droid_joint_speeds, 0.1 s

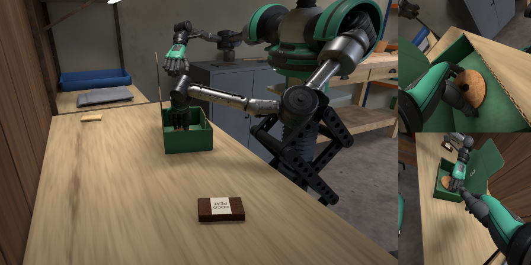R joints 33 74 -21 118 95 -68 -21, 435 -249 1009, 0 2 -100, 59 81 1, 0, tips 64 95 80, 23 70 100, 5 72 106, -13 68 100, -30 60 86. L joints 53 17 -48 75 77 -81 -62, 495 -3 858, 0 -1 -100, 18 98 -1, 96, tips 15 18 120, 21 -104 125, 4 -105 125, -13 -100 122, -28 -100 105. Torso joints 277. Base. Camera 740 833 1241, -31 -86 -40, -94 34 -1

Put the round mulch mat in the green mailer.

[0.00, 0.00, 0.00, 0.00, 0.00, 0.00, 0.00, 1.00, 0.000, 0.000, 0.000, 0.000, 0.000, 0.000, 0.000, 0.000, 0.000, 0.000, 0.000, 0.000, 0.000, 0.000, 0.000, 0.00, 0.00, 0.00, 0.00, 0.00, 0.00, 0.00, 0.00, -0.001, 0.020, -0.006, -0.001, -0.016, -0.002, 0.000, -0.021, -0.010, 0.000, 0.000, 0.000, 0.000, 0.000, 0.000, 0.000, 0.000, 0.000, 0.00]
